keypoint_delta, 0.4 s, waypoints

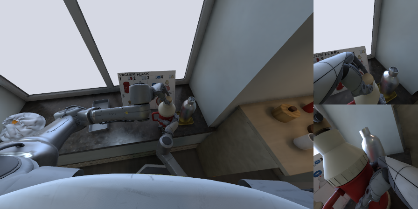R 70 671 386, -35 44 83, 92 1 39, 100, tips 9 -10 133, 25 110 136, 6 104 135, -11 103 132. L 63 480 391, 56 83 0, 0 0 -100, 23, tips 14 -22 134, 17 -74 135, 7 -47 71, -11 -45 63. Base. Head 3 54. Camera 770, 0 81 59, 100 0 0

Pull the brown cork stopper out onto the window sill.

R499500500516500507488500495t500514503i500494502m500495500r500499499 L498447501500500514500501485t501485497i502514496m500499497r500499498 B500500500
